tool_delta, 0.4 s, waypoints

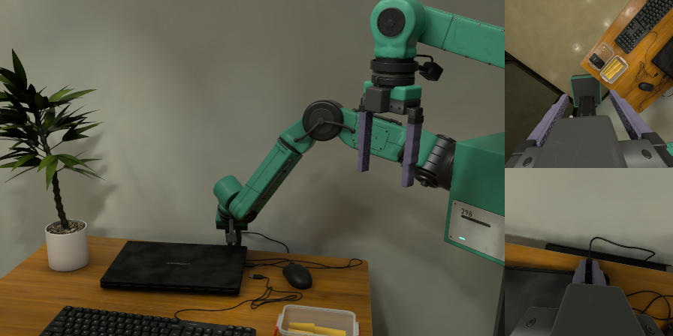R -39 650 1394, 3 85 52, 100 1 -7, 11. L 212 259 838, 0 100 0, -58 0 82, 80. Camera 669, 0 29 96, 100 -1 0

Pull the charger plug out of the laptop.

R504501513499509500489 L499504500500500500500
